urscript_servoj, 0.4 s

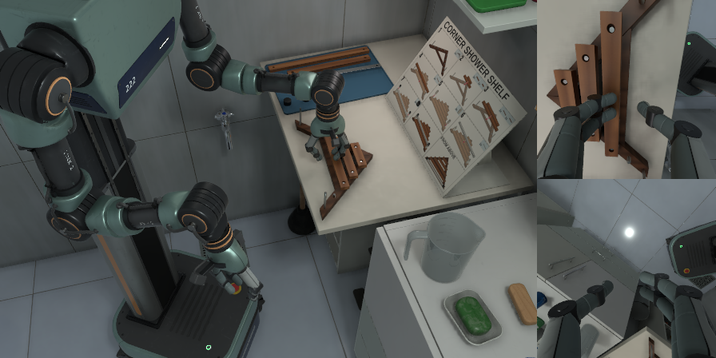R joints -10 2 127 -1 -103 -161, 396 -254 165, 25 -5 -97, -92 32 -25, 36, tips 0 -27 145, 12 26 147, -12 26 147. L joints 1 4 95 3 -94 29, 431 265 44, 3 2 -100, -88 -48 -3, 28, tips 0 24 145, 12 -21 146, -12 -21 146. Torso joints 905. Base. Camera 663 -711 1098, -26 60 -75, 94 34 -5
servoj([-0.1720, 0.0282, 2.2208, -0.0252, -1.8005, -2.8122]) # right
rq_move(183) # right
set_thumb([0.000, -0.027, 0.145]) # right
set_index([0.012, 0.026, 0.147]) # right
set_middle([-0.012, 0.026, 0.147]) # right
servoj([0.0219, 0.0756, 1.6522, 0.0603, -1.6438, 0.5050]) # left
rq_move(199) # left
set_thumb([0.000, 0.024, 0.145]) # left
set_index([0.012, -0.021, 0.146]) # left
set_middle([-0.012, -0.021, 0.146]) # left
set_torso([0.905])
set_base([0.000, 0.000, 0.0000])

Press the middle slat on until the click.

servoj([-0.1639, 0.0236, 2.2151, -0.0299, -1.8046, -2.8155]) # right
rq_move(182) # right
set_index([0.012, 0.026, 0.146]) # right
set_middle([-0.012, 0.026, 0.146]) # right
servoj([0.0297, 0.0753, 1.5963, 0.0669, -1.6116, 0.5016]) # left
rq_move(191) # left
set_thumb([0.000, 0.023, 0.145]) # left
set_index([0.012, -0.025, 0.148]) # left
set_middle([-0.012, -0.025, 0.148]) # left
set_torso([0.904])
